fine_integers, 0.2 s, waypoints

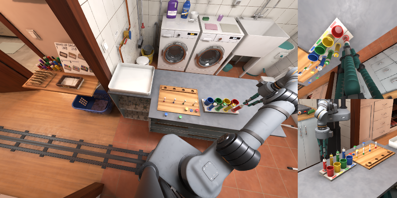R 705 -204 176, 2 0 -100, 50 -86 1, 21. Base. Camera -6 207 839, 41 29 -87, 57 -82 0
70497,-20378,17609,30252,8164,274,2134,0,0,0

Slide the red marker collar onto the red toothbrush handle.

70580,-20321,17109,30250,8164,277,1745,0,-6,-4
